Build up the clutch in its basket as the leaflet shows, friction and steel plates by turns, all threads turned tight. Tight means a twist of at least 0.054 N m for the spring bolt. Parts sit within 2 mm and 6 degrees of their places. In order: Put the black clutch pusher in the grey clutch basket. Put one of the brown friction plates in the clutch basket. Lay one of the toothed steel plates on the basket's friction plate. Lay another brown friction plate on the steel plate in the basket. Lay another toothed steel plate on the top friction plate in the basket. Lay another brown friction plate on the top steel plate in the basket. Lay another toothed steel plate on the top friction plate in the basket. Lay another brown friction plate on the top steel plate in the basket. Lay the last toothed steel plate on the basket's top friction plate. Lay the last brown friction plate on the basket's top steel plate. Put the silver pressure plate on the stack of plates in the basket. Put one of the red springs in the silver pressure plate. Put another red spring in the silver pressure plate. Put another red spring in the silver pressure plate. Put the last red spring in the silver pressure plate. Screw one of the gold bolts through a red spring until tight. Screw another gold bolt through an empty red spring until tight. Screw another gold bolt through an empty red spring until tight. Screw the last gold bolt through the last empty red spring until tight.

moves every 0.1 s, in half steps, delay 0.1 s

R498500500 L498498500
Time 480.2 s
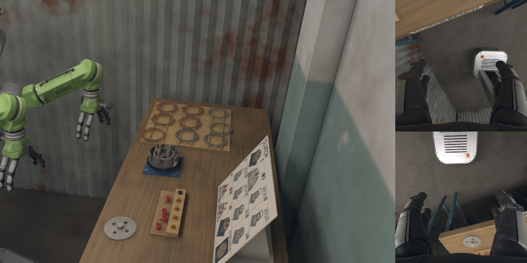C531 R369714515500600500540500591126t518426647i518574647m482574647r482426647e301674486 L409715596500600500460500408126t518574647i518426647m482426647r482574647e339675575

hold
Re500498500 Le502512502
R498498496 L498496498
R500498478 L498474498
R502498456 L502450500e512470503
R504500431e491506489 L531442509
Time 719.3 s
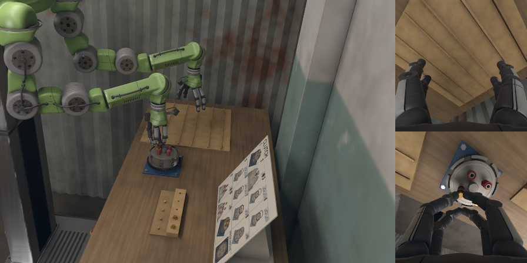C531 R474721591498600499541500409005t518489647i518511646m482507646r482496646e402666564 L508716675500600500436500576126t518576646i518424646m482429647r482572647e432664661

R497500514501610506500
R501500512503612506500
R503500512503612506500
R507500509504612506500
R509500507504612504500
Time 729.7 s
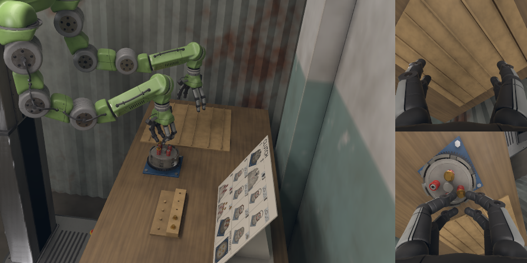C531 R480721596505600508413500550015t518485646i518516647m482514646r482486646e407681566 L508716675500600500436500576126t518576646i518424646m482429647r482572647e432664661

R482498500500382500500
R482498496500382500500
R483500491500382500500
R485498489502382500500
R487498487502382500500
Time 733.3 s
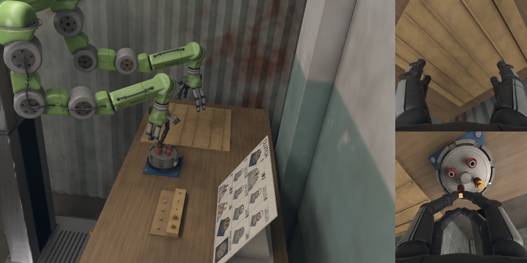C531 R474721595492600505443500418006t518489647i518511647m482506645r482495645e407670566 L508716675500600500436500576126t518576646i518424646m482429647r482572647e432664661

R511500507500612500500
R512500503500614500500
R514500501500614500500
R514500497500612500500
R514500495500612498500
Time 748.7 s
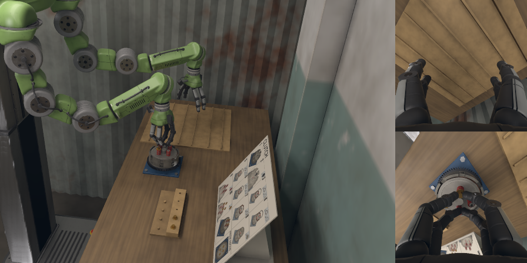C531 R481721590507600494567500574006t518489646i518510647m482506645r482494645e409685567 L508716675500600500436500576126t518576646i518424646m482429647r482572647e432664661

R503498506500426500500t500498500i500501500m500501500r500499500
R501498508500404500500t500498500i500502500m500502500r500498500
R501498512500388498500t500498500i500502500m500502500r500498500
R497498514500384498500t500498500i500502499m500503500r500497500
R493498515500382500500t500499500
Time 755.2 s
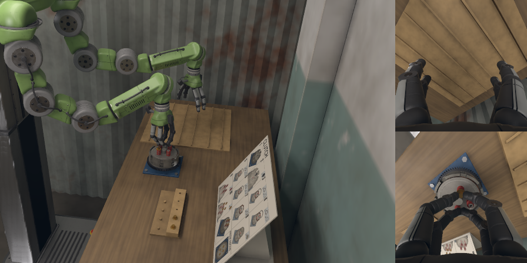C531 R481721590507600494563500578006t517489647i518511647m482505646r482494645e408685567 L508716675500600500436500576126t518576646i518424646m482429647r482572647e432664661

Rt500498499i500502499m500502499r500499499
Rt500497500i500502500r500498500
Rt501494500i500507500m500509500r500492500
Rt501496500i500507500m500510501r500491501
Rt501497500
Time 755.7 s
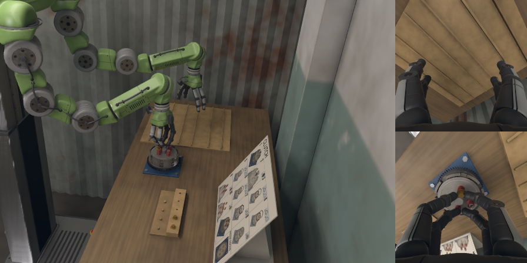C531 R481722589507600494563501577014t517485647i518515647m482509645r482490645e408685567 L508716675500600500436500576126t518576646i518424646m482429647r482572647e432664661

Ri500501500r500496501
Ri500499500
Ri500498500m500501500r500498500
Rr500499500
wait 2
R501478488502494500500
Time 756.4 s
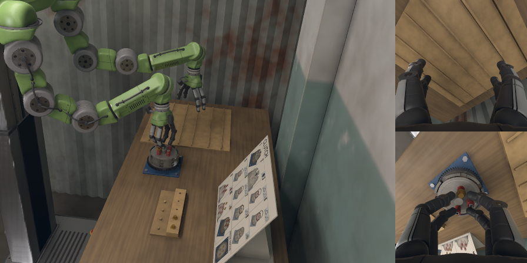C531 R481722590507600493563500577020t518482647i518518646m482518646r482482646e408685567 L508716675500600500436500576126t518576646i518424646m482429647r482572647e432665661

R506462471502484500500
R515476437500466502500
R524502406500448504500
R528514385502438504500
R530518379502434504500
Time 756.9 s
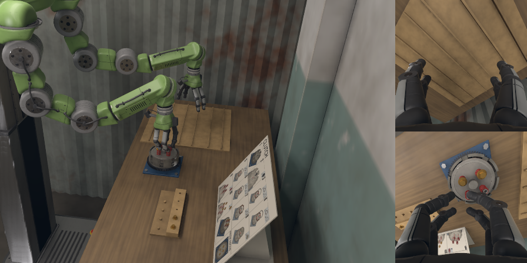C531 R485718575507600497538500593020t518482647i518518646m482518646r482482646e410682562 L507716675500600500436500576126t518576646i518424646m482429647r482572647e432665661

R530518381500432502500
R528518381500430502500
R526518381498430502500
R524518382498432502500
R524518380498432502500
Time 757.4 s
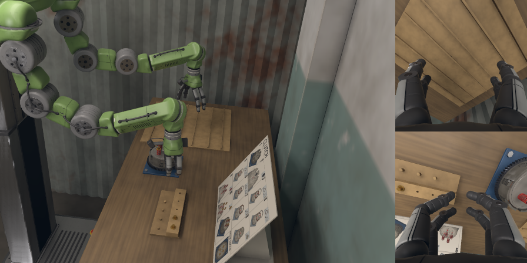C531 R494724543504600502475499597020t518482647i518518646m482518646r482482646e415679549 L508716675500600500436500576126t518576646i518424646m482429647r482572647e432665661

R524518380496432502500
R520518386496434500500
R517516394496440500500
R513514415496450500500
R509514439496464500500
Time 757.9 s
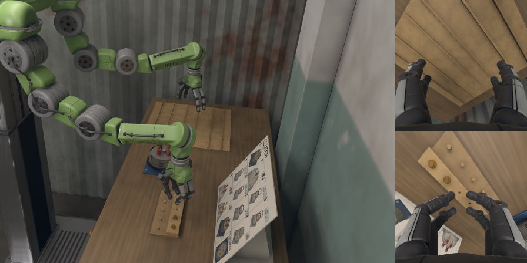C531 R500729513500600501426499567020t518482647i518518646m482518646r482482646e425671535 L508716674500600500436500576126t518576646i518424646m482429647r482572647e432665661

R503514468498480498500
R499512488
R498508498
R498504500
hold
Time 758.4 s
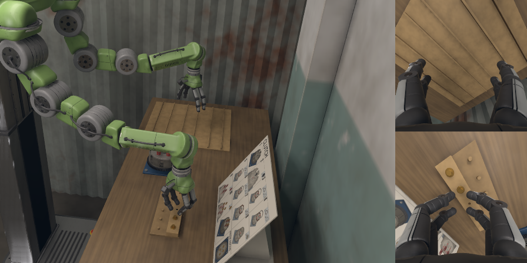C531 R501732506500600501418500557020t518482647i518518646m482518646r482482646e427669531 L508716675500600500436500576126t518576646i518424646m482429647r482572647e432665661

hold
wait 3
R498498504
hold
hold
hold
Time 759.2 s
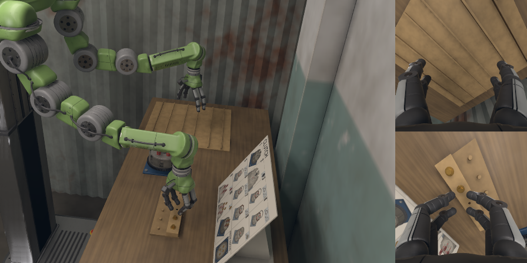C531 R501733507500600500418500557020t518482647i518518646m482518646r482482646e427669531 L508716675500600500436500576126t518576646i518424646m482429647r482572647e432665661

R496512500
R498526500500502500500
R498528502
R498520502
R496512500
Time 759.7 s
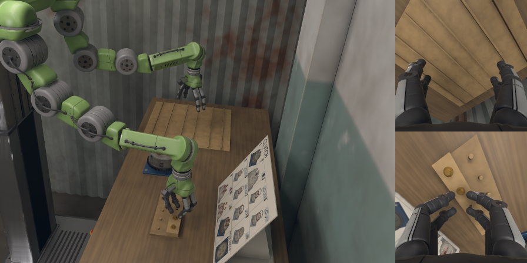C531 R501737507500600500418500557020t518482647i518518646m482518646r482482646e428670531 L508716675500600500436500576126t518576646i518424646m482429647r482572647e432665661

R496506500
hold
hold
hold
hold
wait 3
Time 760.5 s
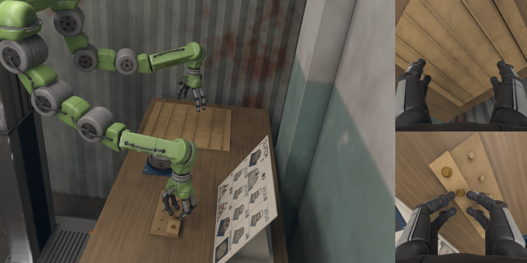C531 R501739507500600500418500557020t518482647i518518646m482518646r482482646e428671531 L508716675500600500436500576126t518576646i518424646m482429647r482572647e432665661

Rt500505500i500496500m500495500r500504500
hold
Rt500505500i500495500r500505500
Rt500505500i500495500m500495500r500505500
Rt500505500i500495500m500495500r500505500
Rt500505500i500495500m500495500r500505500
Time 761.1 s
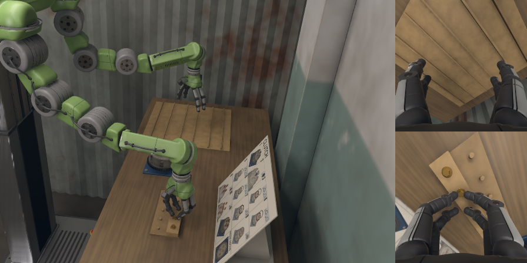C531 R501739507500600500418500557009t518488647i518513647m482512647r482488647e428671531 L508716675500600500436500576126t518576646i518424646m482429647r482572647e432665661

R496502500t500500499i500500499m500495500r500505500
Rt500500499i500500499m500495500r500505500
Rt500502499i500498499m500499499r500501499
Rt500507498i500492497m500495497r500505497
Rt500511496i500486495m500490494r500510494
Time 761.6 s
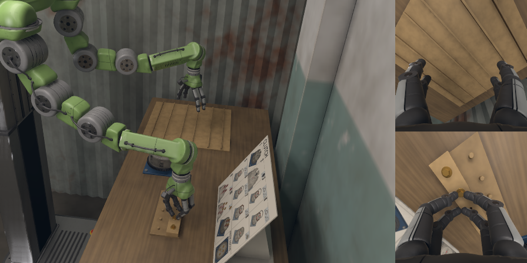C531 R501739507500600500418500557008t518488647i518512646m482507646r482493646e428671531 L508716675500600500436500576126t518576646i518424646m482429647r482572647e432665661

Rt500512495i500483493m500486493r500513493
R496498500m500487494
R496496500r500512495
R498490500
R498484500
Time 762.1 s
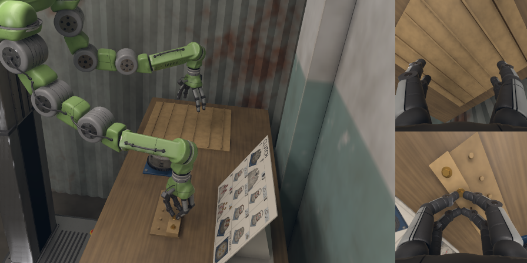C531 R501739507500600500418500557005t518490646i518511646m482505645r482494645e428671531 L508716675500600500436500576126t518576646i518424646m482429647r482572647e432665661

R496478500
R496474500
R497466506500498500500
R494456521500492500500
R488456549500480500500
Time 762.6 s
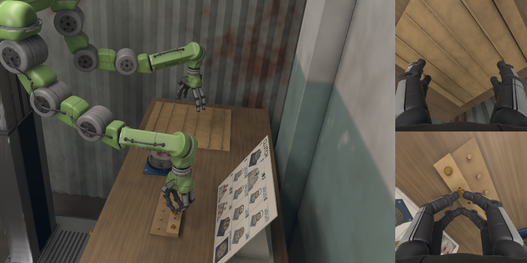C531 R501732508500600500417500556005t518490646i518511646m482505645r482494645e427670532 L508716674500600500436500576126t518576646i518424646m482429647r482572647e432665661

R481466582500464502500
R477476604500454502500
R476478615500450500500
R474478615500448500500
R474478615500448502500
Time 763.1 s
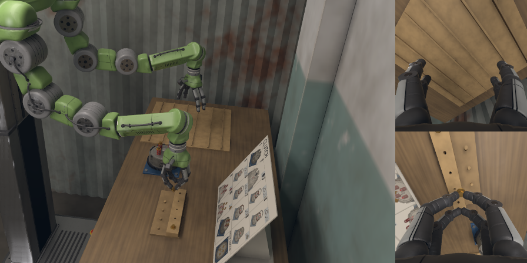C531 R496724532501600500403501523005t518490646i518511646m482505645r482494645e420672542 L508716675500600500436500576126t518576646i518424646m482429647r482572647e432665661

R474480613500448502500
R474480615502446502500
R472478613502446502500
R472476613502448502500
R473478609502450502500
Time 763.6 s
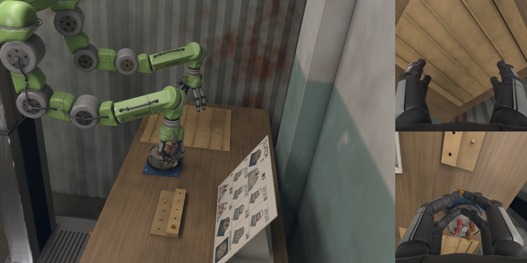C531 R489718562501600500403501475005t518490646i518511646m482505645r482494645e414672554 L508716675500600500436500576126t518576646i518424646m482429647r482572647e432664661

R477480600502452502500
R481488582500458500500
R485498561500470500500
R489508537502482500500
R493512515
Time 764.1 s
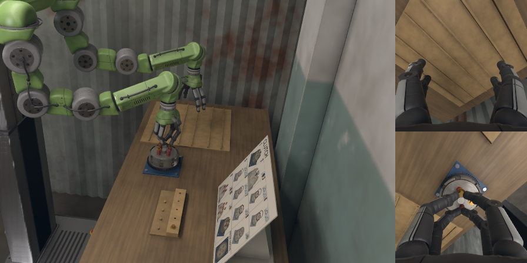C531 R484715584500600499418500442005t518490646i518511646m482505645r482494645e411670564 L508716675500600500436500576126t518576646i518424646m482429647r482572647e432665661

R496510500
R498506496
hold
hold
hold
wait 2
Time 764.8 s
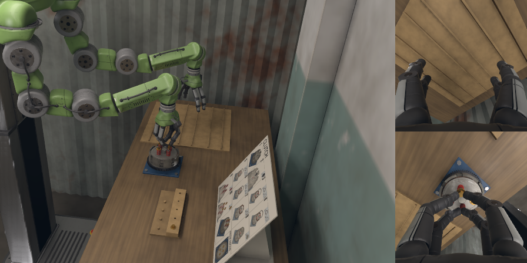C531 R484718585500600500419500441005t518490646i518511646m482505645r482494645e411671564 L508716675500600500436500576126t518576646i518424646m482429647r482572647e432665661

hold
R498498496
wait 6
R496500500500500502500
R496500504
R496502502502500502500
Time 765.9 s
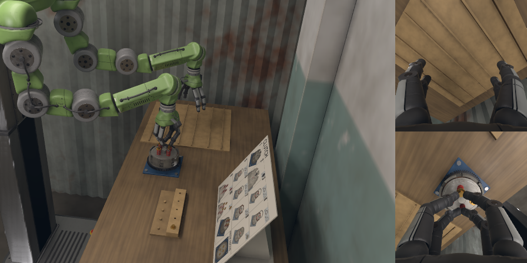C531 R484718585500600500419500441005t518490646i518511646m482505645r482494645e411671564 L508716675500600500436500576126t518576646i518424646m482429647r482572647e432665661

R498504500
R498506498
R498506498
R498506498
R498506498
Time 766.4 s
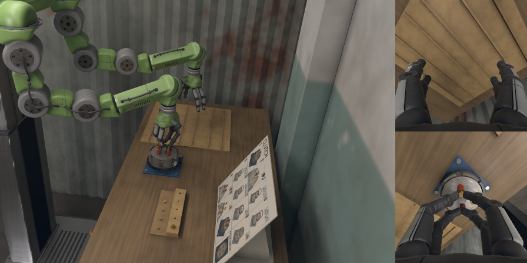C531 R484719585499600501419500441005t518490646i518511646m482505645r482494645e411671564 L508716675500600500436500576126t518576646i518424646m482429647r482572647e432665661

R498504498
R498502498
hold
R498498498
hold
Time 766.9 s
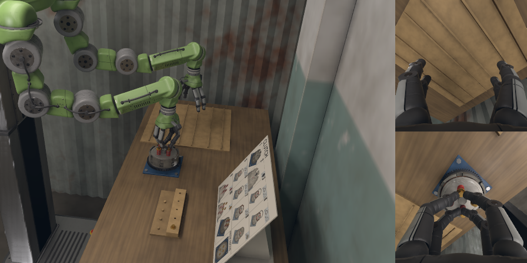C531 R484721586499600501419500441005t518490646i518511646m482505645r482494645e411672564 L508716675500600500436500576126t518576646i518424646m482429647r482572647e432665661

hold
R500498498502516500500
R504498500504538502500t501510496m500489495r500511495
R508498499504570502500
R512498499506594499500
R514498497506604499500i499485494
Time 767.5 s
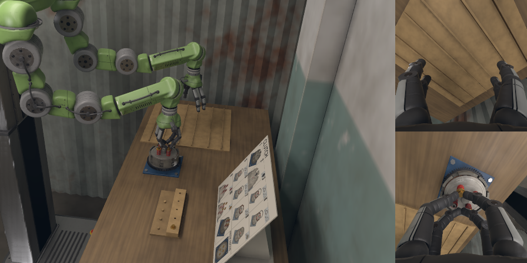C531 R486721586499600504403500475005t518489647i518511646m482505645r482494645e413673564 L508716675500600500436500576126t518576646i518424646m482429647r482572647e432665661

R511500493506606499500
R511500489506608497500
R509500487504608498500t500510496
R507500485502608498500
R505500484502608498500
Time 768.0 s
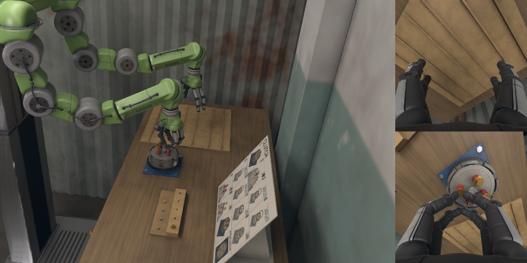C531 R490720585506600507425500566005t518489647i518511647m482505645r482494645e413679563 L508716675500600500436500576126t518576646i518424646m482429647r482572647e432665661

R502500482500608500500
R500502482500608500500
R496502482500608500500
R492502483500608500500
R490502483500608502500
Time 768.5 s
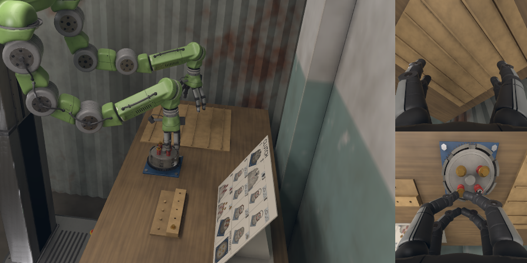C531 R491720581510599499515499599005t518490647i518511647m482505645r482494645e414682563 L508716675500600500436500576126t518576646i518424646m482429647r482572647e432665661

R487502485500606502500
R485502487498606500500
R483502489498606500500
R481502494500606500500
R482502496500604502500
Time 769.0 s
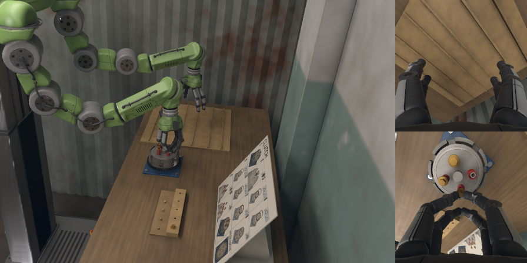C531 R489720577505600491591499542005t518490647i518511647m482505645r482494645e415683564 L508716675500600500436500576126t518576646i518424646m482429647r482572647e432665661

R484502497500586502500
R488502499500562502500
R492502501500532500500
hold
hold
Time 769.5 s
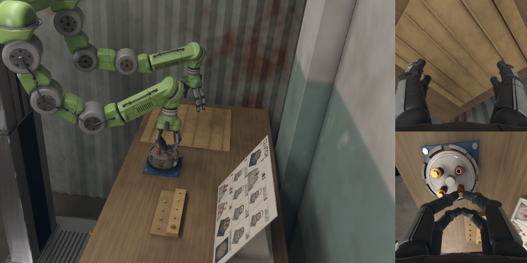C531 R486721577499600491599499485005t518489647i518511647m482505645r482494645e416683564 L507716675500600500436500576126t518576646i518424646m482429647r482572647e432665661

hold
R498502500500490502500t500505498i500493497m500495498r500505498
R500502500498476502500t500501500i500500501m500499500r500501500
R504500500498452500500t500499500i500501500m500501500r500499500
R506500501500430500500t500498500i500502500m500502500r500498500
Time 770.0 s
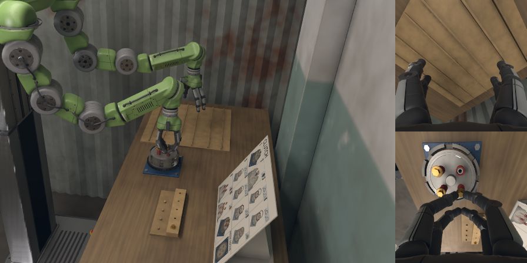C531 R487720577500600490600500496007t518488647i518511647m482506646r482493646e416683564 L508716675500600500436500576126t518576646i518424646m482429647r482572647e432664661

R508500503500408500500t500498499i500502499m500502499r500498499
R510498503500394500500t500497500i500503500m500503500r500497500
R509498507500386500500t500496499i500504499m500506500r500494500
R507498509500386500500t500498500i500503500m500506501r500494501
R505498512500388500500i500501500m500505501
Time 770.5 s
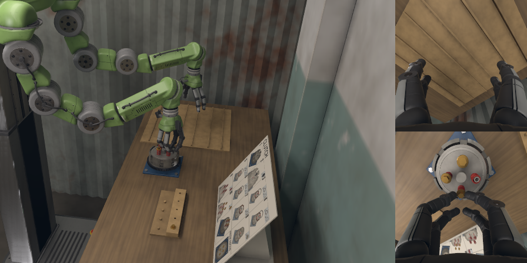C531 R490721579507600494564500576016t518484647i518515646m482511646r482489646e415683564 L508716675500600500436500576126t518576646i518424646m482429647r482572647e432665661

R503498512500388500500r500497501
R501498512502388500500
R497498512502388500500
R493500513500388500500m500501500
R491498513500388498500
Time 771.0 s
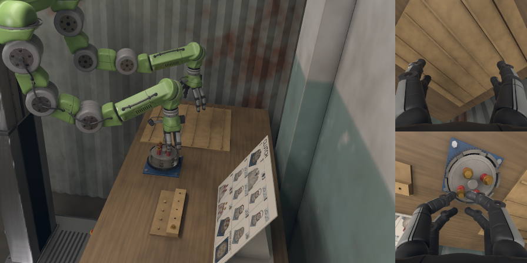C531 R491720583509600503466500594016t518484647i518516647m482515646r482485647e414682563 L508716675500600500436500576126t518576646i518424646m482429647r482572647e432665661

R487498511500388498500
R485498507500388500500
R484498503500386500500
R484498501502386500500
R482500500500388500500
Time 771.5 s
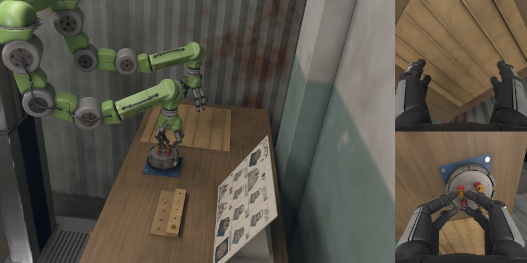C531 R487720586502600509402500518016t518484647i518516647m482516646r482485647e413678563 L508716675500600500436500576126t518576646i518424646m482429647r482572647e432665661

R482502498500392500500
R486500495500410500500
R490498495500436500500
R494500497500466500500
R496500498500488500500
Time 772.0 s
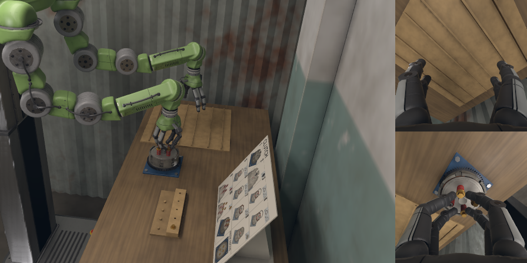C531 R484721585495600508418500443016t518484647i518516647m482516646r482485647e413673563 L508716675500600500436500576126t518576646i518424646m482429647r482572647e432665661

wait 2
Rt500503500i500497500m500498500r500503500
Rt500506500i500495500m500495500r500505500
Ri500495500r500505500
Rt500501500i500495500m500495500r500505500
Ri500500499m500495500r500505500
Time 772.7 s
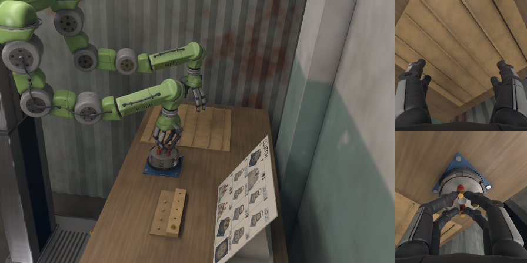C531 R484721585494600508419500441010t518487647i518513647m482512647r482489647e414673563 L508716675500600500436500576126t518576646i518424646m482429647r482572647e432665661

Ri500500499m500495500r500505500
Rm500495500r500505500
Rt500504499i500496499m500498499r500503499
Rt500508497i500491497m500493496r500507496
Ri500490497r500508496
R498498498500502500500t500507497i500490497m500493497
R500500498500518500500t500508497i500489496m500492496r500508496
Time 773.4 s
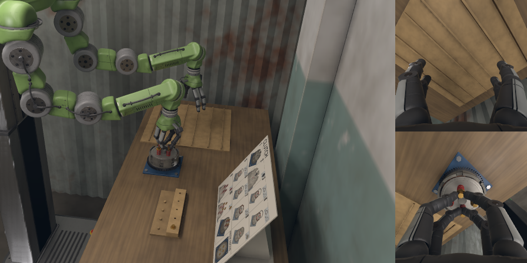C531 R484721585494600507419500441008t518488647i518512646m482507646r482494646e414673563 L508716675500600500436500576126t518576646i518424646m482429647r482572647e432665661

R502500500500538500500t500509497i500489496m500491496r500510496
R506500501500568500500t500510496i500487495m500489495r500511495
R510500501502594500500t500511495r500512494
R512500499502604500500
R512500495500606500500
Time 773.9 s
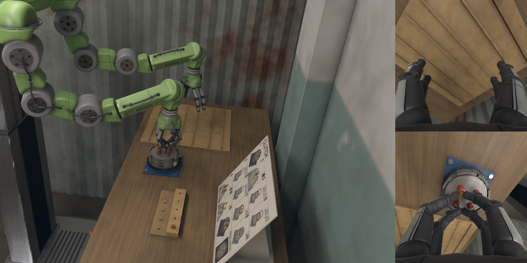C531 R486721586498600509401500484006t518489647i518511646m482506646r482495646e414676563 L508716675500600500436500576126t518576646i518424646m482429647r482572647e432665661

R511500493500608500500
R511500491500608498500
R509500487500606498500
R507500485500608500500
R505500484500608500500
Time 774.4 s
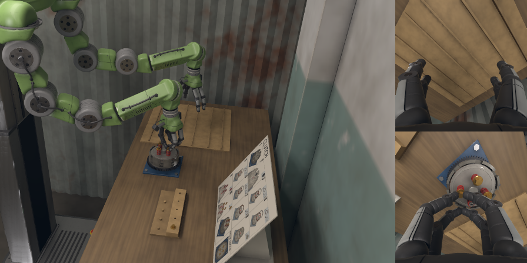C531 R490721584507600507432500574006t518489647i518511646m482506646r482495646e413681563 L508716675500600500436500576126t518576646i518424646m482429647r482572647e432665661

R501500484500606500500
R499500484498606500500
R496500482498606500500t501510496i500486494m500488495
R492500483500608500500
R491500485500608500500
